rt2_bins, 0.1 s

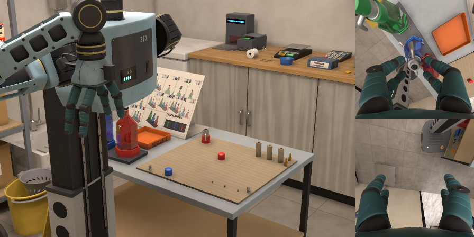R 240 -340 485, 0 0 -100, 0 100 0, 112, tips 19 -66 131, 19 66 131, -19 66 131, -19 -66 131. L -362 451 258, 0 0 -100, 68 73 0, 37, tips 19 26 131, 19 -27 131, -19 -26 131, -19 26 131. Base. Camera 880 -1137 839, -46 82 -33, 88 48 -1

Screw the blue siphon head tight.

0 128 128 128 128 128 128 0 128 128 128 128 128 128 128 128 128 128 128 128 128 128 119 128 128 128 172 128 128 128 128 128 128 128 128 128 128 128 128 128 128 128
